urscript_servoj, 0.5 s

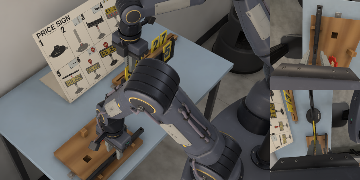R joints -30 48 25 67 -30 85 -33, 449 103 266, -1 1 -100, -100 0 1, 4. L joints 8 22 -5 123 -33 34 -76, 359 284 67, 0 0 -100, 100 0 0, 34. Torso joints 531. Base. Camera -99 715 1086, 43 -50 -75, -76 -65 0
servoj([-0.5224, 0.8408, 0.4293, 1.1724, -0.5320, 1.4799, -0.5800]) # right
rq_move(246) # right
servoj([0.1436, 0.3903, -0.0910, 2.1536, -0.5677, 0.5897, -1.3210]) # left
rq_move(175) # left
set_torso([0.531])
set_base([0.000, 0.000, 0.0000])

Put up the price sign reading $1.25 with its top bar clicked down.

servoj([-0.4976, 0.8692, 0.4106, 1.2710, -0.5511, 1.3569, -0.5557]) # right
rq_move(255) # right
set_base([0.000, 0.000, 0.0003])
